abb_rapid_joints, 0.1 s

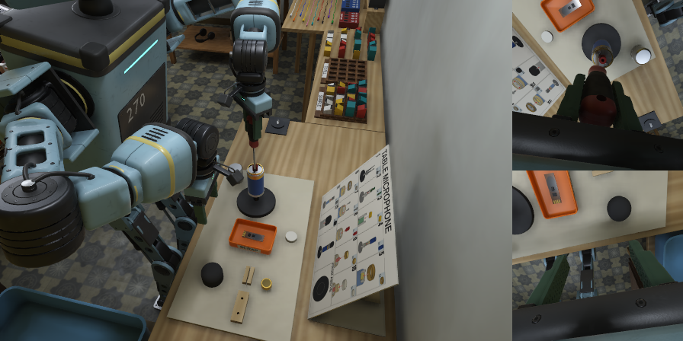R joints 118 52 -114 131 -89 76 -105, 334 -218 252, 0 -1 -100, 3 -100 1, 74. L joints 122 12 -104 100 -72 77 -50, 394 -6 328, 1 -1 -100, -72 70 -1, 31. Torso joints 501. Base. Camera 582 -687 889, -18 68 -71, 97 24 -2
T_ROB_R: MoveAbsJ [118.1,52.3,-113.8,131.4,-89.4,76.2,-104.6], vmax, fine, tool0;
T_ROB_R: g_MoveTo 74.4;
T_ROB_L: MoveAbsJ [122.1,12.0,-104.2,100.3,-71.8,76.9,-50.4], vmax, fine, tool0;
T_ROB_L: g_MoveTo 31.4;
Set_torso [501.2];
Set_base [0.0,0.0,0.0];

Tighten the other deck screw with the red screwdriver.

T_ROB_R: MoveAbsJ [118.0,52.2,-113.9,131.3,-89.5,76.2,-104.7], vmax, fine, tool0;
T_ROB_L: MoveAbsJ [124.8,10.9,-107.3,99.9,-69.2,74.2,-24.1], vmax, fine, tool0;
T_ROB_L: g_MoveTo 0.0;
Set_base [-0.1,-0.1,0.0];
